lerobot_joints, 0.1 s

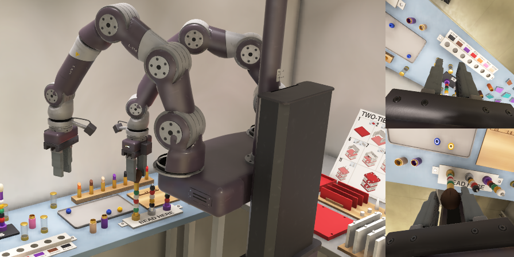R joints -38 27 40 84 0 29 -155, 370 57 165, 0 0 -100, 23 -97 0, 42. L joints 20 14 33 99 0 34 0, 395 311 241, -1 -1 -100, -34 94 0, 26. Torso joints 813. Base. Camera -883 1168 902, 64 -69 -33, -72 -69 5
{"right_j1.pos": -38.4, "right_j2.pos": 27.0, "right_j3.pos": 39.9, "right_j4.pos": 83.9, "right_j5.pos": 0.2, "right_j6.pos": 29.1, "right_j7.pos": -155.0, "right_grip.pos": 44, "left_j1.pos": 20.0, "left_j2.pos": 14.2, "left_j3.pos": 32.9, "left_j4.pos": 99.5, "left_j5.pos": 0.2, "left_j6.pos": 33.9, "left_j7.pos": -0.4, "left_grip.pos": 28, "t1.pos": 812.8, "forward.pos": 0.0, "left.pos": 0.0, "turn_left.pos": 0.0}

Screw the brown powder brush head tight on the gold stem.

{"right_j1.pos": -38.4, "right_j2.pos": 27.1, "right_j3.pos": 39.8, "right_j4.pos": 83.8, "right_j5.pos": 0.2, "right_j6.pos": 29.3, "right_j7.pos": -163.9, "right_grip.pos": 33, "left_j1.pos": 20.0, "left_j2.pos": 14.3, "left_j3.pos": 32.9, "left_j4.pos": 99.5, "left_j5.pos": 0.2, "left_j6.pos": 33.9, "left_j7.pos": -0.4, "left_grip.pos": 28, "t1.pos": 812.8, "forward.pos": 0.0, "left.pos": 0.0, "turn_left.pos": 0.0}
